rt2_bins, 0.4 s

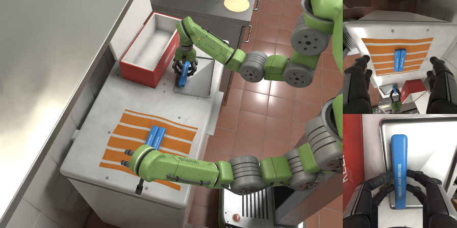R 493 -351 34, 1 0 -100, -100 7 -1, 23, tips 18 -19 146, 18 20 146, -18 20 146, -18 -20 146. L 575 194 168, 15 -37 -92, 97 -13 21, 126, tips 18 74 147, 18 -74 147, -18 -74 147, -18 74 147. Base. Camera 434 590 1108, 7 -54 -84, -99 -12 -1

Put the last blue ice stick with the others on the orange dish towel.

0 132 142 164 128 120 128 237 128 128 128 128 128 128 128 128 128 128 128 128 128 128 128 128 128 128 0 128 128 128 128 128 128 128 128 128 128 128 128 128 128 128
